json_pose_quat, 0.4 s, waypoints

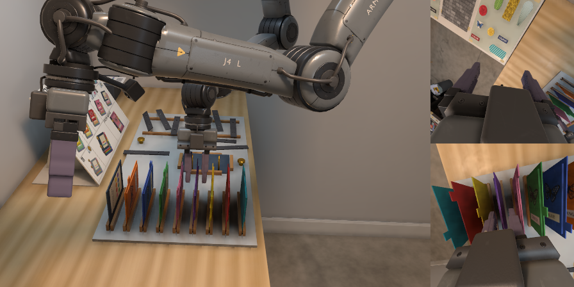R 314 -2 933, 16 31 -94, 89 -45 0, 29. L 635 266 1177, 25 28 -93, -12 -94 -31, 94. Base. Camera 657 779 1496, -39 -78 -48, -90 43 4
{"right": {"position": [0.314, -0.002, 0.933], "rotation": [0.090, -0.837, -0.518, -0.149], "gripper": 0.029}, "left": {"position": [0.635, 0.266, 1.177], "rotation": [0.150, -0.979, 0.077, -0.115], "gripper": 0.094}, "base": [0.000, 0.000, 0.000]}

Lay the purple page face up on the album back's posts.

{"right": {"gripper": 0.000}}
